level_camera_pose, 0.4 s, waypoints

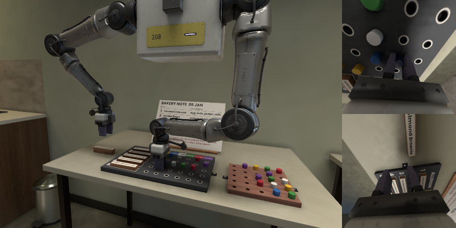R -329 255 903, 0 100 0, 32 0 95, 39. L -39 353 749, 0 100 0, -33 0 -95, 19. Camera 372, 0 16 99, 100 -2 0
R418564476500600500532500595039 L490588437500600500467500405019

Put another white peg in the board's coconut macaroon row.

L490588437500600500468500405029
